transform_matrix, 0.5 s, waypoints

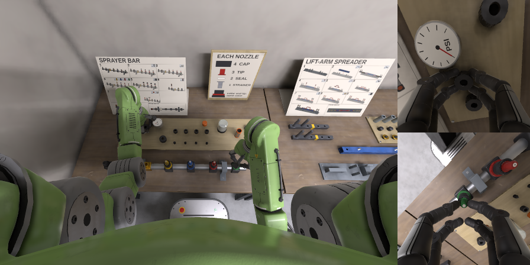R 310 -177 128, 0 0 -100, 66 76 0, 13, tips 18 -14 146, 18 15 146, -18 9 144, -18 -9 144. L 520 283 23, 0 1 -100, -96 27 0, 16, tips 18 16 146, 18 -16 146, -18 -16 146, -18 17 146. Base. Head 0 63. Camera 95 0 802, 45 0 -89, 0 -100 0
right matrix: -0.756 0.655 0.003 0.310 0.655 0.756 0.000 -0.177 -0.003 0.002 -1.000 0.128; gripper: 0.013; thumb: 0.018 -0.014 0.146; index: 0.018 0.015 0.146; middle: -0.018 0.009 0.144; ring: -0.018 -0.009 0.144
left matrix: -0.269 -0.963 0.003 0.520 -0.963 0.269 0.005 0.283 -0.006 -0.001 -1.000 0.023; gripper: 0.016; thumb: 0.018 0.016 0.146; index: 0.018 -0.016 0.146; middle: -0.018 -0.016 0.146; ring: -0.018 0.017 0.146
base: 0.000 0.000 0.000
head: 0.001 1.101

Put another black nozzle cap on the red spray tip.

right matrix: -0.893 0.449 0.003 0.348 0.449 0.893 0.000 -0.179 -0.002 0.002 -1.000 0.154; gripper: 0.030; thumb: 0.018 -0.023 0.147; index: 0.018 0.023 0.146; middle: -0.018 0.022 0.146; ring: -0.018 -0.022 0.146
left matrix: -0.268 -0.964 0.000 0.516 -0.964 0.268 0.007 0.279 -0.007 0.002 -1.000 0.069; gripper: 0.000; thumb: 0.018 0.008 0.143; index: 0.018 -0.005 0.142; middle: -0.018 -0.005 0.142; ring: -0.018 0.006 0.142
